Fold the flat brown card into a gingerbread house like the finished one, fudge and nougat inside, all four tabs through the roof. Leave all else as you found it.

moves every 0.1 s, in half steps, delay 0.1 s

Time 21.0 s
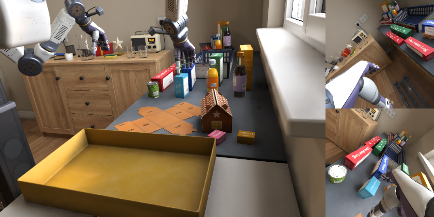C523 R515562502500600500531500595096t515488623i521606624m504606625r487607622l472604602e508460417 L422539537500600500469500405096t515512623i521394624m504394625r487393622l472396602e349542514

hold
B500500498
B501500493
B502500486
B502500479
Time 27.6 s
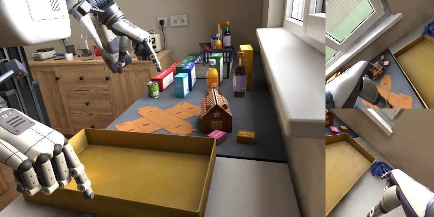C523 R452562323500600500597500477072t515488623i515605624m506544575r490540570l479538562e366460322 L479539417500600500403500523072t515512623i515395624m506456574r490460567l479461559e450542489

Rr500500498
Rr500500498
hold
hold
Rl500501500
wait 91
R533504534503506499500t500510502i500484502 L532494523e540484532
R565508566506510496500t500512502i500483502 L565488547e572468564
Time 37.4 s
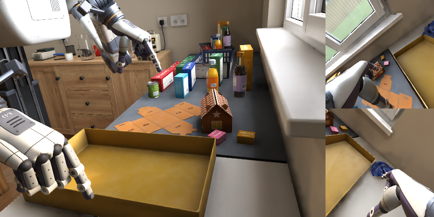C523 R452562323500600500597500477072t515488623i515605624m506544574r490540567l479539560e366460322 L479539417500600500403500523072t515512623i515395624m506456574r490460567l479461559e450542489

R577510578508512496500t500514501i500486501 L581486560e576462576
R577508578508514496500t500510500i500496500 L579486560e571456578
R576508577508514496500t499500500i500498500 L576484557e569444584
R576508577506512496500t500511500i501484499m500500498r500501498l500500498 L574482556e556446579
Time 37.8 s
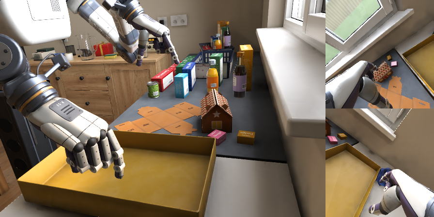C523 R467564338503600505595499468047t515504625i515588626m506544574r490540567l479539560e364492323 L494537429500600500403500524072t515512623i515395624m506456574r490460567l479461559e465534504

R577510580508512496500t500502500i500498500m500500501r500501499l500499500 L576484557e533464566
R576510577508512496500t501518499i501486499m500500499r500501498l500500499 L577486555
R576508577506512496500t500498499i500508500m500500501r500500501l500500501e580578552 L577486555
R576508577506514496500e583566555 L574486556
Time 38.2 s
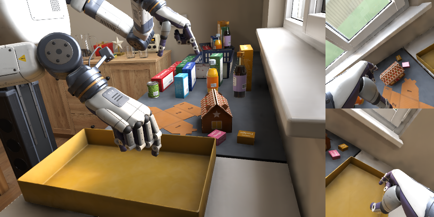C523 R484566355506599510591499459035t515511625i515579626m506544574r490541565l479539559e379519334 L511533441500600500403500523072t515512623i515395624m506456574r490460567l479461559e473525518

R576508577508514496500 L574486558
R574510577508512496500 L569488552
R576510577508512496500 L544490533
R576508577506514496500 L515496511
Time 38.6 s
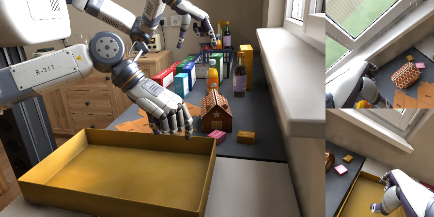C523 R500567372510598515587499450042t515508624i515586626m506544574r490540566l478539560e397532347 L527530453500600500403500524072t515512623i515395624m506456574r490460567l479461559e476521527

R572508576506514496500
R572510576508512494500
R576510577508512494500
R573516572508514496500e567504571
